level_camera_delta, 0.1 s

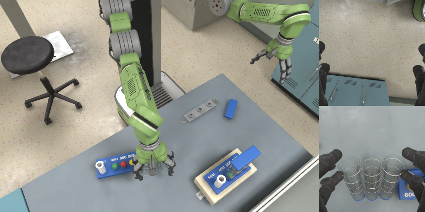R -16 794 268, 8 97 -21, -99 6 -13, 84, tips 18 -49 147, 18 50 146, -18 51 146, -18 -52 146. L 470 770 704, 0 100 -4, -64 3 76, 126, tips 18 74 147, 18 -74 147, -18 -74 147, -18 74 147. Camera 867, 0 83 56, 100 0 0

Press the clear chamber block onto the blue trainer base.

R499492512489502500499t500500500i500500500m500492501r500508501 L500500501
